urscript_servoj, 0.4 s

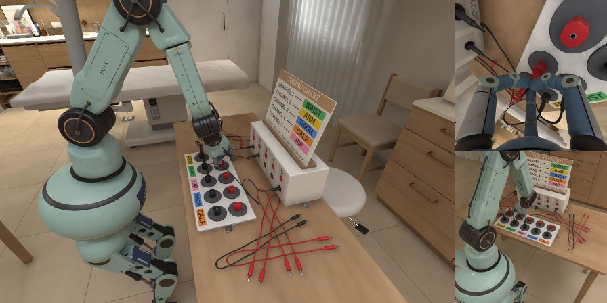R joints 12 23 134 -97 -32 -91, 376 41 60, 25 45 -85, -97 6 -25, 1, tips 0 -9 132, 6 3 128, -9 5 132. Torso joints 272. Base. Camera 232 -704 612, 18 80 -57, 97 -24 -2
servoj([0.2109, 0.4022, 2.3460, -1.6971, -0.5521, -1.5824])
rq_move(253)
set_thumb([0.000, -0.009, 0.132])
set_index([0.006, 0.003, 0.128])
set_middle([-0.009, 0.005, 0.132])
set_torso([0.272])
set_base([0.000, 0.000, 0.0000])

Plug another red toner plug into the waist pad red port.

servoj([0.2037, 0.3953, 2.3434, -1.7181, -0.5443, -1.5511])
rq_move(230)
set_thumb([0.000, 0.011, 0.117])
set_index([-0.014, -0.008, 0.111])
set_middle([0.016, -0.009, 0.108])
set_base([0.000, 0.000, -0.0001])
